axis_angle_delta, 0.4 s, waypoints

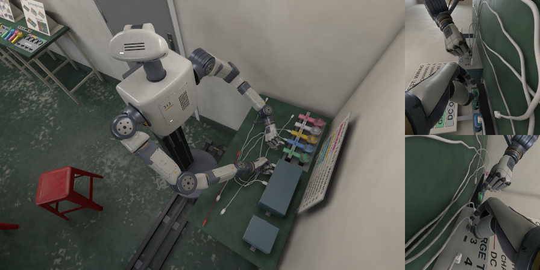R 547 197 50, 78 24 -58, -28 96 2, 2, tips 15 35 124, 16 59 125, 6 45 62, -10 43 56, -22 41 51. L 499 353 53, 81 5 -59, -21 96 -20, 8, tips 10 -31 124, 17 -63 126, 6 -44 74, -10 -40 66, -21 -39 59. Base. Camera 647 -280 1214, -41 30 -86, 73 68 -11

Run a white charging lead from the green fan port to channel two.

right position: 0.0 -0.1 0.0; gripper: 0.0; thumb: 0.4 3.6 -1.8; index: 0.8 -3.6 -2.1; middle: 0.0 0.0 0.0; ring: 0.0 0.0 0.0; little: 0.1 -0.1 0.1
left position: -3.0 0.5 -0.2; rotation: 0.39 -0.02 0.92 13.1; gripper: 1.1; thumb: 0.4 0.2 0.0; index: -0.1 -0.2 0.0; middle: 0.0 0.0 0.0; ring: 0.0 0.0 0.0; little: 0.0 0.0 0.0
base: 0.0 -0.1 0.0
